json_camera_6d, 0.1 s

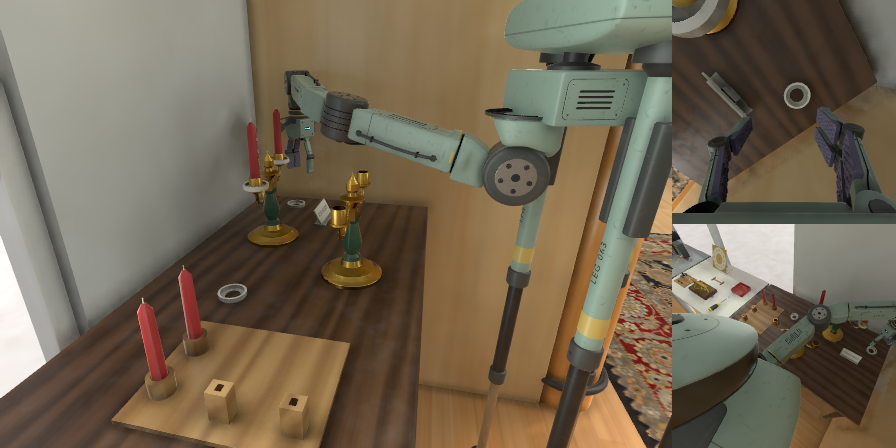R -107 -182 1233, 2 93 38, -61 -29 74, 80. Base. Camera 440, 0 -92 -38
{"arm": {"position": [-0.107, -0.182, 1.233], "rotation": [-0.791, 0.244, -0.561, -0.612, -0.288, 0.737], "gripper": 0.080}, "base": [0.000, 0.000, 0.000]}

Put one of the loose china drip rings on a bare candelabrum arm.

{"arm": {"position": [-0.128, -0.143, 1.260], "rotation": [-0.814, 0.228, -0.534, -0.581, -0.309, 0.753], "gripper": 0.080}, "base": [0.000, 0.000, 0.000]}
